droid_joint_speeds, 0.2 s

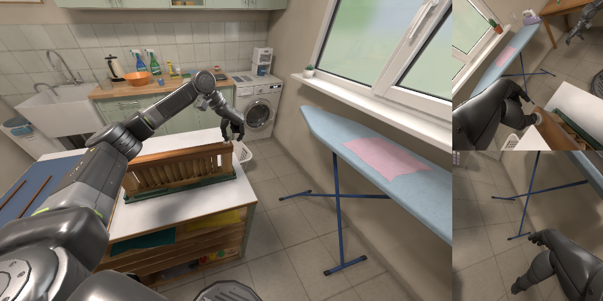R joints -38 16 17 112 14 -42 12, 214 -398 664, -4 -3 -100, 95 -30 -2, 96, tips 15 -12 123, 21 106 124, 4 106 125, -13 107 122, -28 104 102. L joints 82 39 -62 78 100 -82 -38, 534 170 1071, -1 2 -100, -25 97 2, 17, tips 16 -25 125, 15 -70 125, 6 -43 74, -10 -40 66, -21 -39 60. Torso joints 322. Base. Head 20 40. Camera 79 28 1422, 71 26 -66, 34 -94 -1

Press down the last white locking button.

[-0.03, 0.00, 0.01, 0.00, 0.01, 0.03, 0.00, 0.00, 0.000, 0.000, 0.000, 0.000, 0.000, 0.000, 0.000, 0.000, 0.000, 0.000, 0.000, 0.000, 0.000, 0.000, 0.000, 0.01, 0.15, 0.08, 0.09, 0.06, -0.10, -0.02, 0.82, 0.000, 0.000, 0.000, 0.000, 0.000, 0.000, 0.000, 0.000, 0.000, 0.000, 0.000, 0.000, 0.000, 0.000, 0.000, 0.002, 0.000, 0.000, 0.00, 0.00, 0.00]
